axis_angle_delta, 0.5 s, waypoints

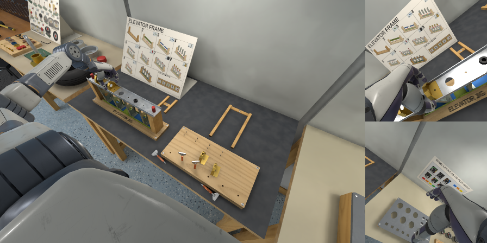R 392 -469 556, 0 0 -100, 100 0 0, 96, tips 15 -12 123, 21 106 124, 4 106 125, -13 107 122, -28 104 102. L 444 693 185, -2 -3 -100, -100 -1 2, 34, tips 15 -12 124, 14 -80 126, 7 -43 73, -10 -41 63, -22 -40 57. Base. Camera 113 42 698, 51 34 -79, 56 -83 0

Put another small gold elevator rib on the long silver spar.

right position: 0.0 0.0 0.0
left position: 0.4 -19.1 2.4; rotation: 0.18 -0.05 0.98 3.9; gripper: 3.6; thumb: 0.0 0.1 0.0; index: 0.1 -0.2 0.0; middle: 0.0 0.0 0.1; ring: 0.0 0.1 0.2; little: 0.1 0.1 0.2
base: 0.0 0.0 0.0
